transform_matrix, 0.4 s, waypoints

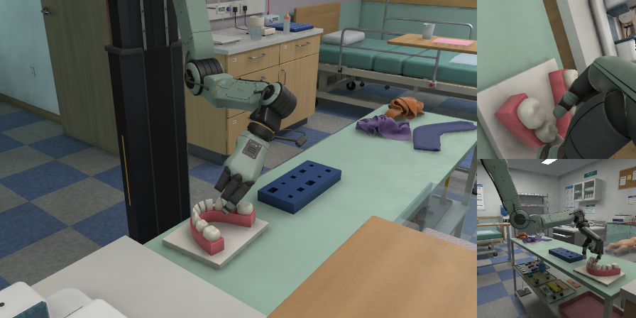R 518 -227 73, -40 -18 -90, 49 -87 -4, 26, tips 19 25 148, 20 88 150, 8 53 88, -14 49 79. Camera 1185 -882 605, -64 65 -41, 71 70 0
matrix: 0.775 0.491 -0.398 0.518 0.457 -0.871 -0.184 -0.227 -0.436 -0.039 -0.899 0.073; gripper: 0.026; thumb: 0.019 0.025 0.148; index: 0.020 0.088 0.150; middle: 0.008 0.053 0.088; ring: -0.014 0.049 0.079

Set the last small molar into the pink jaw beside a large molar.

matrix: 0.775 0.490 -0.398 0.509 0.456 -0.871 -0.184 -0.224 -0.436 -0.039 -0.899 0.133; gripper: 0.029; thumb: 0.020 0.023 0.148; index: 0.020 0.090 0.150; middle: 0.007 0.052 0.089
